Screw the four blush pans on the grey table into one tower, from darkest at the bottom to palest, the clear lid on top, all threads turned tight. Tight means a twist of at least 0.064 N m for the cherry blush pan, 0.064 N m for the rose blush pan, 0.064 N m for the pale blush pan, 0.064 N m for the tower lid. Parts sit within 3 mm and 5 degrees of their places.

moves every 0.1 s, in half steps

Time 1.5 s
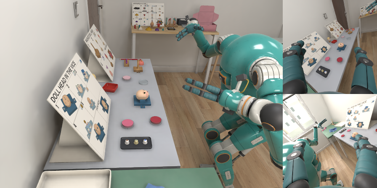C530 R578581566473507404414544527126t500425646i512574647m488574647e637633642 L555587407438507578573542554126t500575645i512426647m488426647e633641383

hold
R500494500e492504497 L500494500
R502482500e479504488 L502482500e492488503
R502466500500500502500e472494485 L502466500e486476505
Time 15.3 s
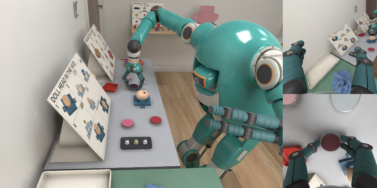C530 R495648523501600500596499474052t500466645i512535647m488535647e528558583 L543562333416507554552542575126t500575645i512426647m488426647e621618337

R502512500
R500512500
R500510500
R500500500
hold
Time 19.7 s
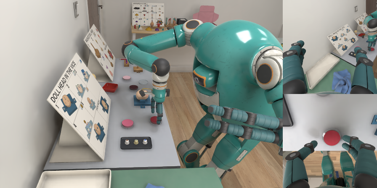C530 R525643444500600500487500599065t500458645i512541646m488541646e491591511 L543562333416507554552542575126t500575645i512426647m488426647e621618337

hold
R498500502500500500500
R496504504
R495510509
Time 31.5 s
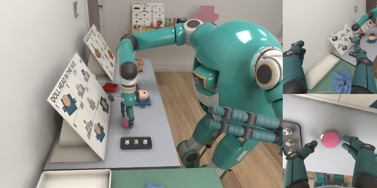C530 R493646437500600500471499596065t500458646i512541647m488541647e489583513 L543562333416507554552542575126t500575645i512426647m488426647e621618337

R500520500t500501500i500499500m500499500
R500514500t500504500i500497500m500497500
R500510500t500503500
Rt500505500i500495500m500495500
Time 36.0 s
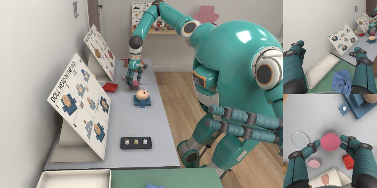C530 R497643523500600500443500418052t500466645i512535647m488534646e529549582 L542562333416507554552542575126t500575645i512426647m488426647e621618337

R500508500500504500500
R500504500500526500500
R500502500500554500500
R500502500500584500500
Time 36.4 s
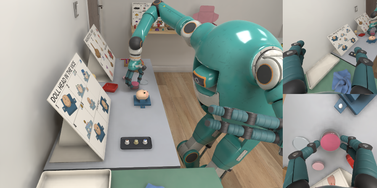C530 R497644523500600500427500431052t500466645i512535647m488534646e529550582 L543562333416507554552542575126t500575645i512426647m488426647e621618337

R500502500500606500500
R500502500500614500500
R500502500500618500500
R498502500498618500500
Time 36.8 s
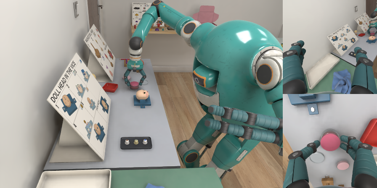C530 R497644523500600500400500508052t500466645i512535647m488534646e528550582 L543562333416507554552542575126t500575645i512426647m488426647e621618337

R498502500498618498500
R500502500500618498500
R500502500500618498500
R500502500500618500500
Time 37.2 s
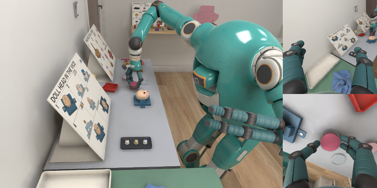C530 R497644523501600500444500583052t500466645i512535647m488534646e528550582 L543562333416507554552542575126t500575645i512426647m488426647e621618337

R500502500500616500500
R500502500498616500500
R500502500498618500500
R500502500498618498500
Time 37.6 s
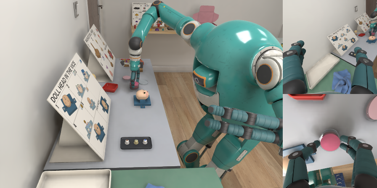C530 R497644523500600500518500598052t500466645i512535647m488534646e528550582 L543562333416507554552542575126t500575645i512426647m488426647e621618337

R500502500498616498500
R500502502500618500500e500494500
R502502502500618500500
R500502500498616500500
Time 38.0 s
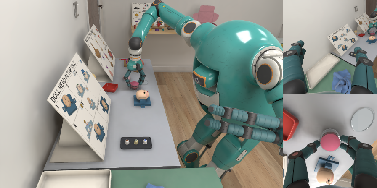C530 R497644523500600500592500538052t500465645i512535647m488534646e528550581 L543562333416507554552542575126t500575645i512426647m488426647e621618337

R500502500498616500500
R500502500500618500500
R500502500500618498500
R500502500498616500500
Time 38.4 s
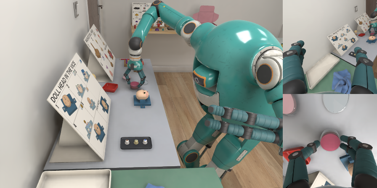C530 R497644523500600500593500462052t500465645i512535647m488534646e528550582 L543562333416507554552542575126t500575645i512426647m488426647e621618337

R500502500500616500500
R502502500500618500500
R500502498500614500500
R500502500500598500500
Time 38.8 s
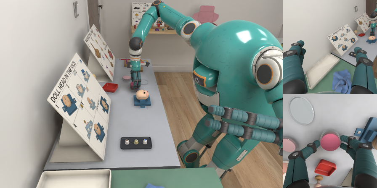C530 R497645523500600500519500402052t500465645i512535647m488534646e528550582 L543562333416507554552542575126t500575645i512426647m488426647e621618337

R500502500500578500500
R500502500500546500500
R500502500500516500500
hold
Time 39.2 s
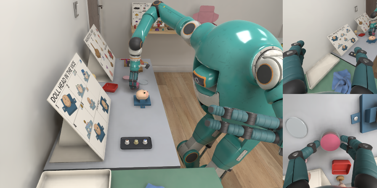C530 R497645523500600500482500402052t500465645i512535647m488534646e528550582 L543562333416507554552542575126t500575645i512426647m488426647e621618337

hold
R498500500t500506499i500495499m500496499
R498498500t500501500i500499500m500499500
Rt500498500i500502500m500502500
R500496500500494500500t500497500i500503500m500503500
R500494500500472500500t500496500i500504500m500504500
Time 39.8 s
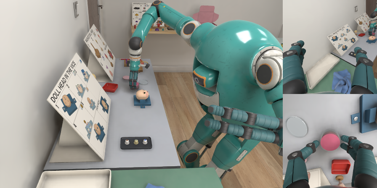C530 R497644523500600500486500401057t500463645i512537647m488536646e528550582 L543562333416507554552542575126t500575645i512426647m488426647e621618337

R500490500500442502500t500494500i500505500m500505500
R500482502500414502500t500496500
R498474504500396500500i500502500
R492476517502390500500t500499500
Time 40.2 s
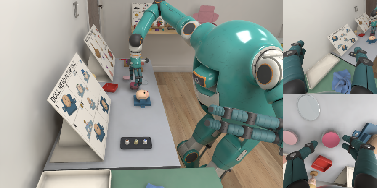C530 R497640523500600500542500409065t500458646i512541647m488540646e531547582 L543562333416507554552542575126t500575645i512426647m488426647e621618337

R487482531502392500500
R486488540500392500500
R486492540500394500500
R486496542502396502500
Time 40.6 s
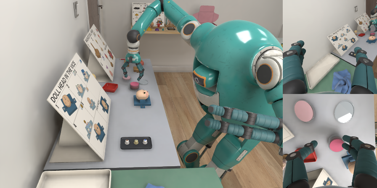C530 R494637532500600500597500478065t500458646i512541647m488541646e535542583 L543562333416507554552542575126t500575645i512426647m488426647e621618337

R486498542502398502500
R486498542502394500500
R484500544502392500500
R484502546502390500500e515494505
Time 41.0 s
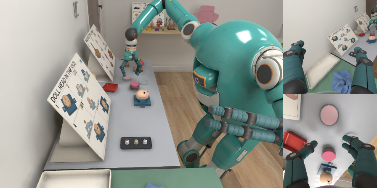C530 R490637542500600500584500554065t500458646i512541647m488541646e539538583 L543562333416507554552542575126t500575645i512426647m488426647e621618337

R486504544502392500500
R484506542502390500500
R486510542502390500500
R488512537502392500500
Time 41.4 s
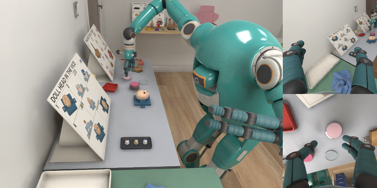C530 R487639551501600500517500599065t500458646i512541647m488541646e540538583 L543562333416507554552542575126t500575645i512426647m488426647e621618337

R491518531502390500500
R494522521500392500500
R495518511500408500500
R498512504502432500500
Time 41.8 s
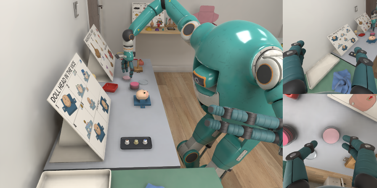C530 R486643554501600500447500585065t500458646i512541647m488541646e539539583 L543562333416507554552542575126t500575645i512426647m488426647e621618337

R500506500502464500500
hold
hold
R492508501500500502500
